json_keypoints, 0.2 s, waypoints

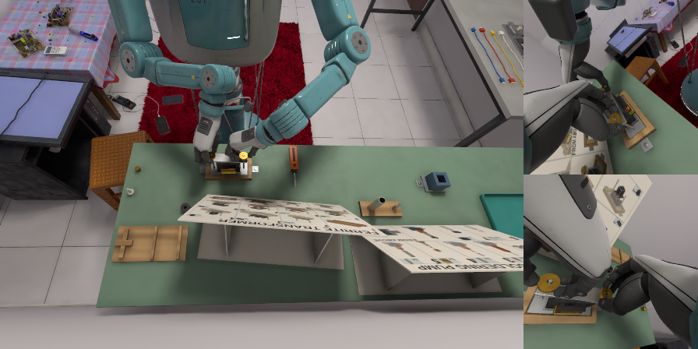R 496 -16 901, 0 0 -100, 88 -47 0, 19, tips 14 29 124, 24 63 125, 6 63 125. L 497 81 902, 0 0 -100, 2 100 0, 19, tips 16 -29 124, 24 -63 125, 6 -64 125. Base. Camera 868 86 1558, -42 6 -90, 3 100 6
{"right": {"points": [496.3, -15.9, 1021.4, 479.0, -6.5, 901.4, 513.3, -24.9, 901.4], "thumb": [14.5, 29.3, 124.4], "index": [24.2, 63.4, 124.9], "middle": [6.3, 63.1, 125.1]}, "left": {"points": [496.9, 80.5, 1022.1, 497.2, 100.2, 902.0, 496.5, 60.8, 902.1], "thumb": [16.0, -28.9, 124.3], "index": [24.4, -63.0, 124.7], "middle": [6.3, -63.7, 124.7]}, "base": [0.0, 0.0, 0.000]}

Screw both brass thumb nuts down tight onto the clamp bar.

{"right": {"points": [496.3, -15.9, 1024.4, 477.9, -6.1, 904.4, 514.3, -25.3, 904.4], "thumb": [14.6, 29.0, 124.3], "index": [24.2, 65.4, 124.9], "middle": [6.3, 65.1, 125.1]}, "left": {"points": [496.8, 80.6, 1025.0, 497.2, 101.4, 905.0, 496.4, 59.6, 905.1], "thumb": [15.6, -28.7, 124.1], "index": [24.2, -64.4, 124.6], "middle": [6.3, -65.7, 124.7]}}
